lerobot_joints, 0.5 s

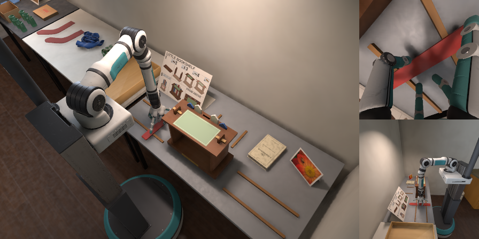R joints -17 79 101 -33 0 -39, 442 116 53, 1 0 -100, 2 100 0, 64, tips 0 -40 146, 113 -36 129, 24 32 147, -23 32 146, -113 -37 129. Torso joints 972. Base. Camera -127 -747 1365, 39 46 -79, 67 -73 -9
{"j1.pos": -16.8, "j2.pos": 78.8, "j3.pos": 100.8, "j4.pos": -33.1, "j5.pos": 0.1, "j6.pos": -38.9, "grip.pos": 40, "thumb_x.pos": 0.0, "thumb_y.pos": -40.0, "thumb_z.pos": 146.4, "index_x.pos": 113.2, "index_y.pos": -36.4, "index_z.pos": 128.9, "middle_x.pos": 23.6, "middle_y.pos": 32.3, "middle_z.pos": 146.7, "ring_x.pos": -23.1, "ring_y.pos": 31.7, "ring_z.pos": 146.4, "little_x.pos": -113.0, "little_y.pos": -36.8, "little_z.pos": 129.0, "t1.pos": 971.9, "forward.pos": 0.0, "left.pos": 0.0, "turn_left.pos": 0.0}

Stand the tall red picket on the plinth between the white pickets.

{"j1.pos": -16.7, "j2.pos": 79.6, "j3.pos": 100.1, "j4.pos": -33.0, "j5.pos": -0.1, "j6.pos": -39.1, "grip.pos": 41, "thumb_x.pos": 0.0, "thumb_y.pos": -40.5, "thumb_z.pos": 146.3, "index_x.pos": 113.3, "index_y.pos": -36.6, "index_z.pos": 128.7, "middle_x.pos": 23.6, "middle_y.pos": 32.2, "middle_z.pos": 146.7, "ring_x.pos": -23.0, "ring_y.pos": 31.5, "ring_z.pos": 146.5, "little_x.pos": -113.6, "little_y.pos": -37.1, "little_z.pos": 128.5, "t1.pos": 971.8, "forward.pos": -0.1, "left.pos": 0.0, "turn_left.pos": 0.0}
